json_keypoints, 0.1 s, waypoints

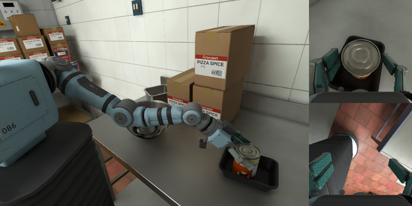R 253 -289 254, 0 0 -100, 0 -100 0, 120. L 710 190 93, 78 -2 -63, -3 -100 -1, 96. Camera 545 -289 521, -25 86 -44, 97 23 -9
{"right": {"points": [252.9, -289.2, 373.5, 252.7, -219.2, 253.6, 252.8, -359.1, 253.5]}, "left": {"points": [616.7, 193.0, 168.6, 708.0, 132.3, 92.9, 711.9, 248.2, 93.4]}}

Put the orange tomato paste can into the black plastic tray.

{"right": {"points": [251.9, -289.6, 373.4, 251.9, -219.6, 253.5, 251.9, -359.6, 253.4]}, "left": {"points": [587.4, 194.6, 200.1, 680.0, 133.7, 126.2, 684.0, 249.5, 126.4]}}
